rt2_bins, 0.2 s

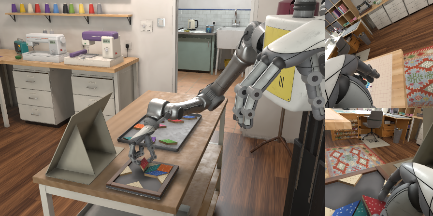R 567 -91 41, -12 47 -88, 96 27 2, 15, tips 16 28 123, 18 72 124, 7 47 73, -11 45 64. L 405 542 481, 0 0 -100, -100 0 0, 104, tips 9 10 133, 25 -112 135, 7 -113 135, -11 -113 131. Base. Camera 645 952 651, -13 -93 -35, -99 14 0

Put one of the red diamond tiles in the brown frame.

0 129 128 125 131 126 128 254 128 128 128 128 128 128 128 128 128 128 128 128 128 128 128 128 128 128 0 128 128 128 128 128 128 128 128 128 128 128 128 128 128 128
